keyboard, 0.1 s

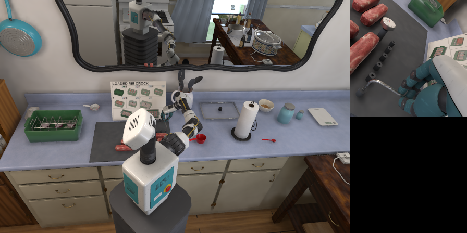R 18 1233 1337, -17 98 -2, -98 -17 -12, 1, tips 15 38 125, 24 54 126, 7 54 126, -10 40 61, -21 40 56. Base. Camera 1312, 5 66 75, 100 -7 0

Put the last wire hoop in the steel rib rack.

> r8 x1
